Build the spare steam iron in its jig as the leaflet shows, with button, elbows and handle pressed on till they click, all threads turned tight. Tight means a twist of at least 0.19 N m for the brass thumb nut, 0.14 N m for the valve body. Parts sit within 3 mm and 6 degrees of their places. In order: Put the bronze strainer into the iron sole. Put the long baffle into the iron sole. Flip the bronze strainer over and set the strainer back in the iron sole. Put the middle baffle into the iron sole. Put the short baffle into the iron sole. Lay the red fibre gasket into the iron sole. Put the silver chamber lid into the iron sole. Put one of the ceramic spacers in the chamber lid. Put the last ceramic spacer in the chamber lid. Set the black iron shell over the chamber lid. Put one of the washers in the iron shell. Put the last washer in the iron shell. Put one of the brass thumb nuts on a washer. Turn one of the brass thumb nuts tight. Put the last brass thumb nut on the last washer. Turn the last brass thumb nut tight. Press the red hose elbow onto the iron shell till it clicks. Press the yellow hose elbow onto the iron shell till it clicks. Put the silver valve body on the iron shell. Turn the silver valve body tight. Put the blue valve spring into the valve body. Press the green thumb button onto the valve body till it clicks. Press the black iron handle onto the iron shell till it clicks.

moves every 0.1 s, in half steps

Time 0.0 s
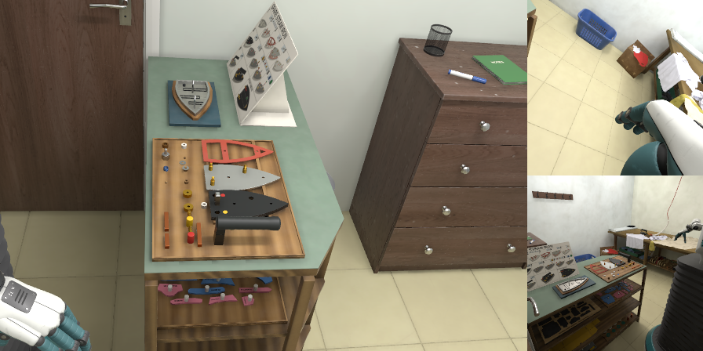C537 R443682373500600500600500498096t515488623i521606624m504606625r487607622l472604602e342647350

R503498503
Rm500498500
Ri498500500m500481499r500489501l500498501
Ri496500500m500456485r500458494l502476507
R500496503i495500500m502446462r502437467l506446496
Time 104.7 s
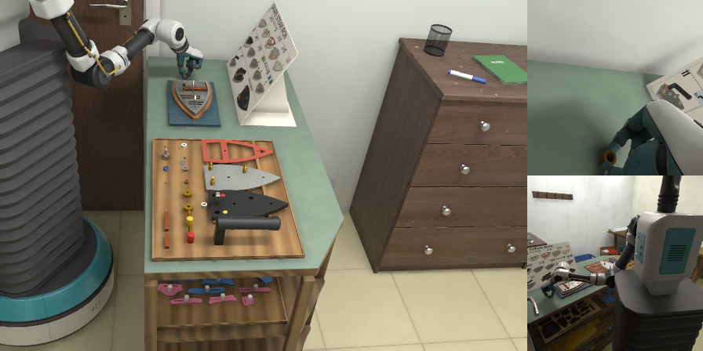C537 R463740698500600500559500581004t515533624i516560625m507544566r491541558l479540553e401701615

R497470500
R497460500
R499444498m500501499r500502499l500501499
R498430494500502500500
R499436477500508500500
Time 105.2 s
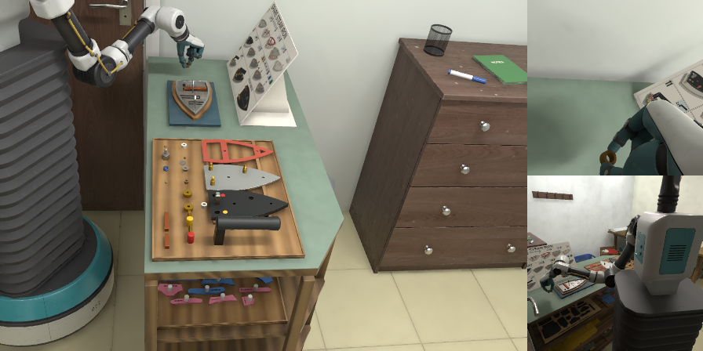C537 R463729698500600501559499581004t515533624i516560625m507544563r490542556l478542551e403700616

R498456457500514500500
R498480436498520501500
R500490423498524501500
R499496419498524501500
R499498422500524500500
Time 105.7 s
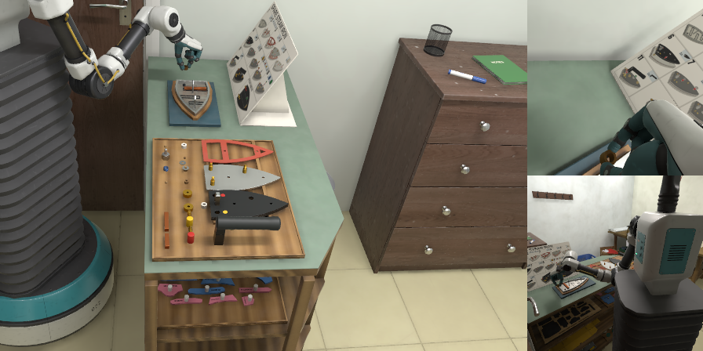C537 R463724680500600500573500568004t515533624i516560625m507545563r490543556l478542551e403703604

R499498438500520500500
R499498456500514500500
R499496477
hold
R498498501
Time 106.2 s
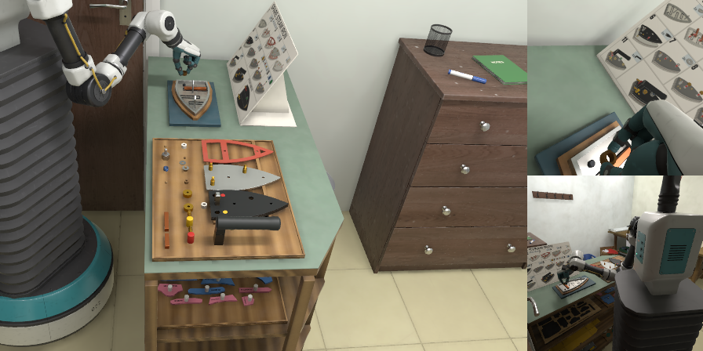C537 R463724672500600501579500562004t515533624i516560625m507545563r490543556l478542551e403704595

hold
hold
hold
R498510501498502501500
R498526501
R498534501499500498500
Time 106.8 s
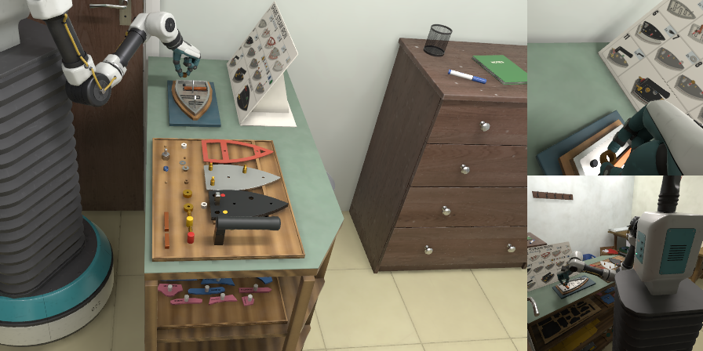C537 R463726673499600500579501561004t515533624i516560625m507545563r490543556l478542551e403704595

R498530501
R498522501
R497512500
hold
hold
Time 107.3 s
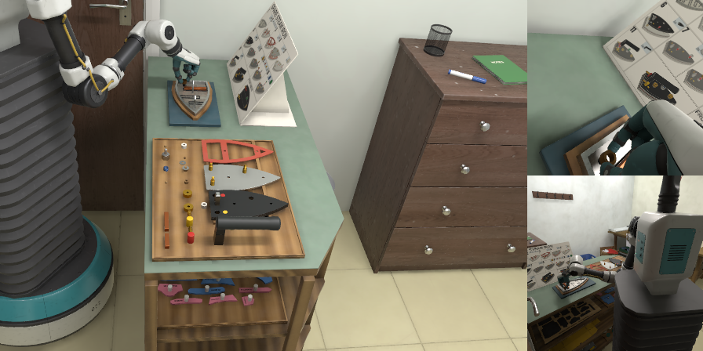C537 R463732673500600500579500561004t515533624i516560625m507545563r490543556l478542551e401705594

hold
hold
hold
R498496501
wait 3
R498498501
R500502500
R500504500
R499504498
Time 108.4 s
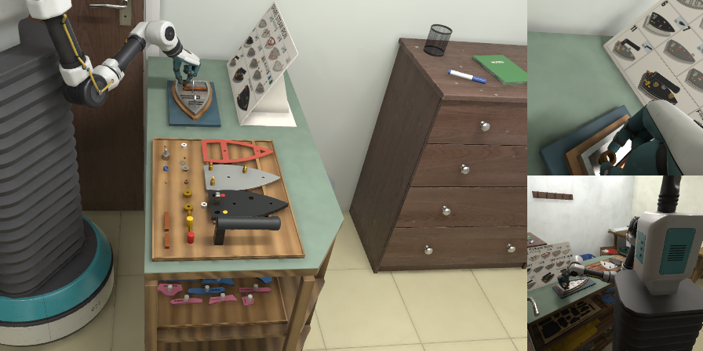C537 R464733673500600500579500561004t515533624i516560625m507545563r490543556l478542551e401705594

R497504500
R497508500
R498508501
R498508501
R498506501
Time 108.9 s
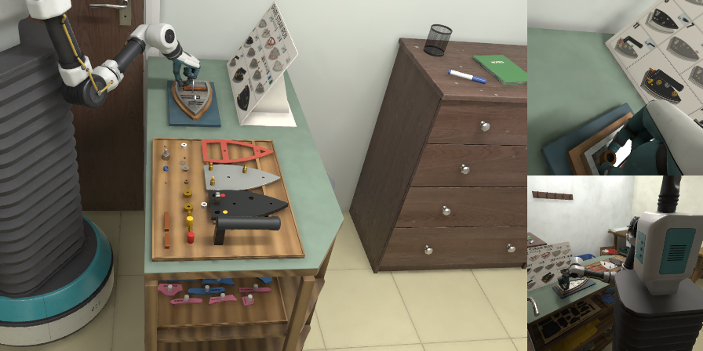C537 R464735673500600500579500561004t515533624i516560625m507545563r490543556l478542551e400705594

hold
R497496500
hold
hold
R498498501
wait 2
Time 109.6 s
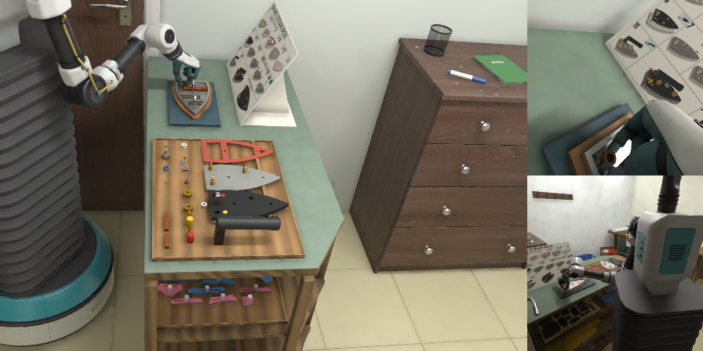C537 R464735673500600500579500561005t515533624i516560625m507545563r490543556l478542551e400705594

Rt502508498i501493498
Rt500503499i500497499
R497498500501500502500t500499500i500501500
Rt500497500i500503500
Rt500498500
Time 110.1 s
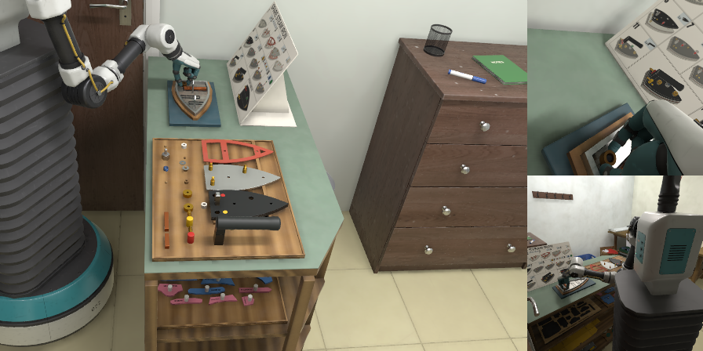C537 R464735673499600500579500561007t516531624i516561625m507545563r490543556l478542551e400705593

hold
hold
R498496501t500498500
R498494501
hold
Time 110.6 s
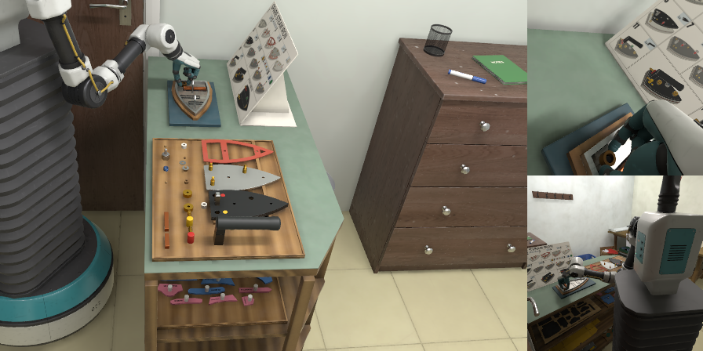C537 R464735673499600500579501561009t515530624i516563625m507545563r490543556l478542551e401705594

hold
hold
R497492500
R497488500
R498486501
R498484501
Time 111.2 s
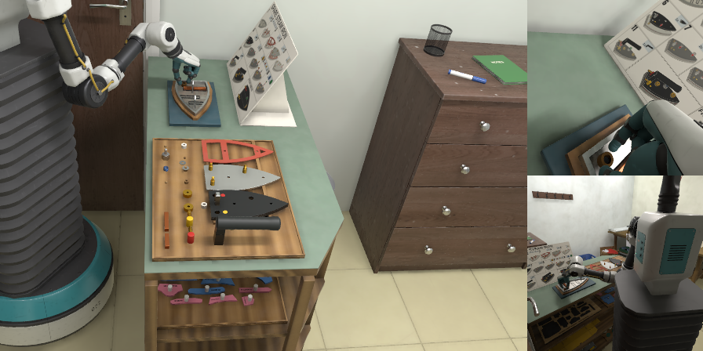C537 R464733673499600500579500561010t515529624i516563625m507545563r490543556l478542551e401705594

R500480500i500501500m500499504r500498503l500499501
R499476498i500502500r500498506l501498505
R499472498i499502500m500498505r500498506l500499504
R497472500m500500506r500500503l500499503
R498478501t500500501r500500502l501498503
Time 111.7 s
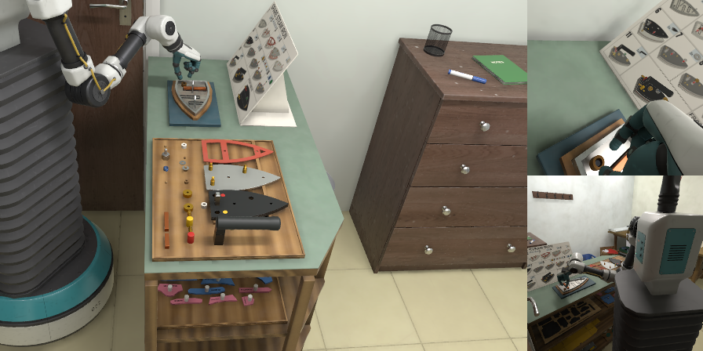C537 R464727673499600501579500561010t515529624i515565625m507543570r490540562l478540555e402704594

Rm500501504r500500502
Rl501499502
Rm499500502r500500502
Rr500500502l500500501
R497486500l500501501
R497468500
R500444500l500501501
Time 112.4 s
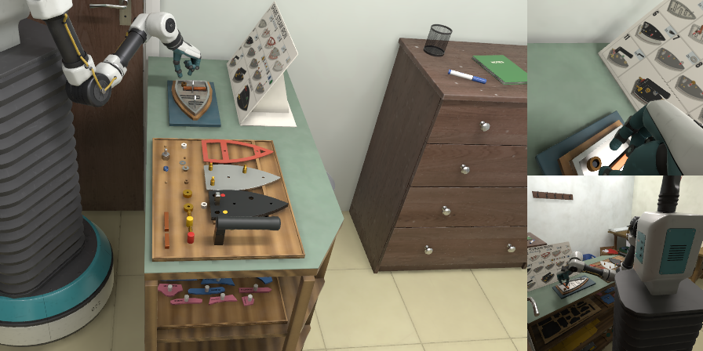C537 R464725673499600500579500561011t515529625i515565625m506543574r490540566l479539559e403704595

R503426500503496503500
R508432501508488509500
R514458498513480515500
R520484496517474520500
R520494496518472524500
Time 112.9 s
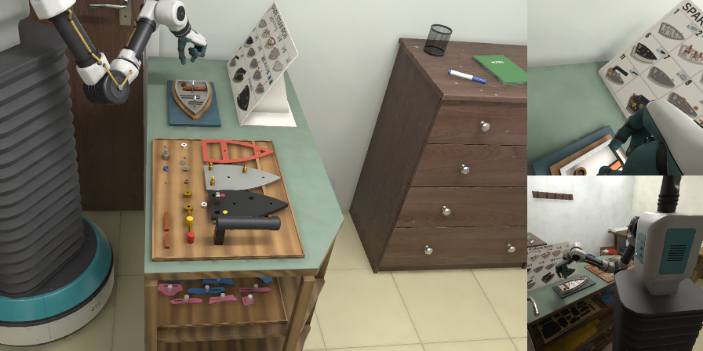C537 R466713673490599507571502571011t515529625i515565625m506543574r490540566l479539559e419698588

R520498496519472526500
R520498499519472526500
R523500499521470524500
R523498499521472524500
R521498497518476521500
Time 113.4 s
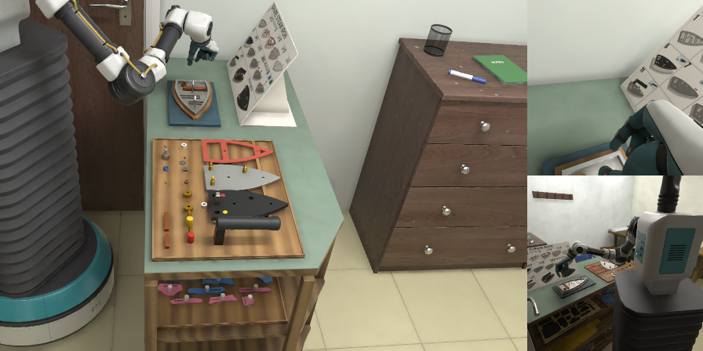C537 R471713673467593517550502586011t515529625i515565625m506543574r490540566l479539559e439682572

R516498500514482517500
R508498501509490511500
R501498502504496505500
hold
hold
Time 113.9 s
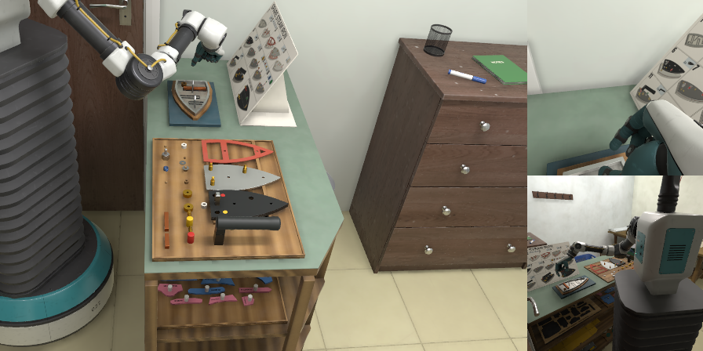C537 R473713673457588520543500590011t515529625i515565625m506543574r490540566l479539559e442677572

hold
hold
B500499495
B499497486
B498496476
B496494467
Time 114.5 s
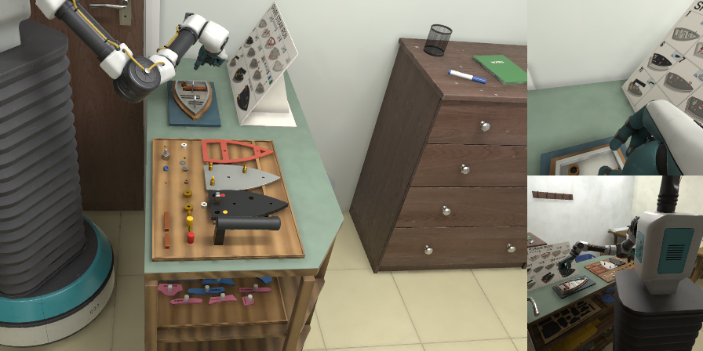C537 R477713665458588522547500588011t515529625i515565625m506543574r490540566l479539559e442677567

B495492457
B495490448
B494489440
B493488433
B492487428
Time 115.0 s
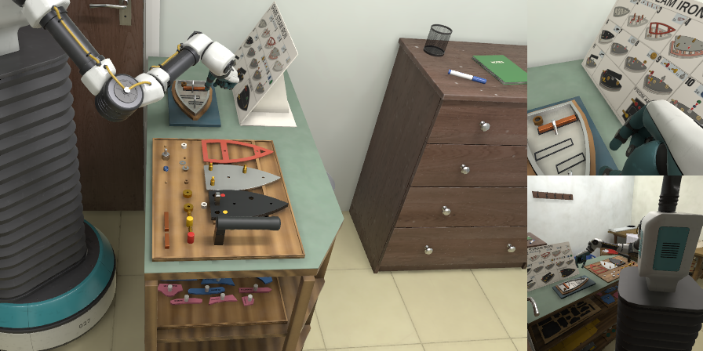C537 R490713630464588530564500577011t515529625i515565625m506543574r490540566l479539559e435677543

B492486423
B492485419
R497496500 B492485417
B491485416
B491484415
